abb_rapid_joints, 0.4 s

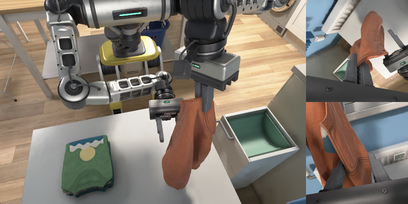R joints 69 2 -101 98 -15 -107 -80, 501 41 934, 99 -14 -8, -14 -99 0, 45. L joints 114 18 -88 72 93 -102 172, 530 91 1111, 25 11 -96, -85 -45 -27, 3. Torso joints 360. Base. Camera 748 -79 1439, -60 15 -79, 24 97 1
T_ROB_R: MoveAbsJ [68.7,2.1,-101.5,98.1,-15.4,-106.8,-79.8], vmax, fine, tool0;
T_ROB_R: g_MoveTo 44.9;
T_ROB_L: MoveAbsJ [113.6,17.6,-87.9,72.5,93.4,-102.1,172.0], vmax, fine, tool0;
T_ROB_L: g_MoveTo 2.7;
Set_torso [360.0];
Set_base [0.0,0.0,0.0];

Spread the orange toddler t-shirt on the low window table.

T_ROB_R: g_MoveTo 21.9;
T_ROB_L: MoveAbsJ [113.6,17.6,-87.9,72.5,93.4,-102.1,172.1], vmax, fine, tool0;
T_ROB_L: g_MoveTo 3.8;
Set_base [-0.2,0.0,0.0];
